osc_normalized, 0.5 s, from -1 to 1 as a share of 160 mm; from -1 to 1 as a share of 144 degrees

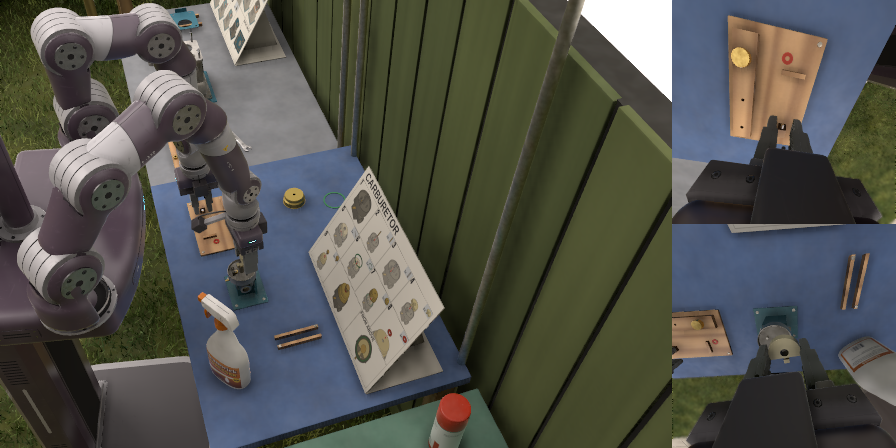R 344 20 130, -1 0 -100, 31 -95 0, 43. L 244 261 49, 1 1 -100, -98 -20 -1, 21. Base. Camera 376 -925 1292, 11 66 -75, 99 -13 3

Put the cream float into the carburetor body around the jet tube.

[-0.056, 0.079, -0.058, -0.001, -0.001, -0.040, 0.18, 0.000, 0.000, 0.000, 0.000, 0.000, 0.000, 0.56, 0.000, 0.000, 0.000]
